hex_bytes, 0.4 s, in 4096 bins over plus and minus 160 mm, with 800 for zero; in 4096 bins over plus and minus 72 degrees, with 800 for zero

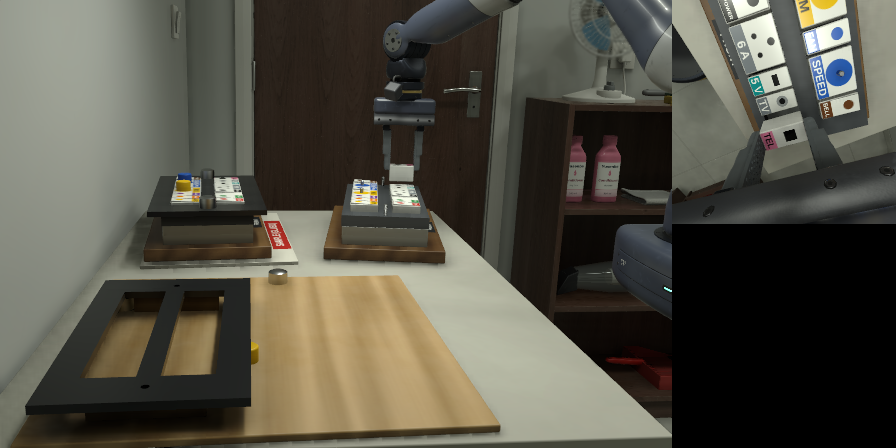R 128 189 1295, 0 100 -1, -100 0 5, 44. Base. Camera 308, 1 23 97, 100 -2 0

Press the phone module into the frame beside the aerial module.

8097F5883800800800B1A800800800
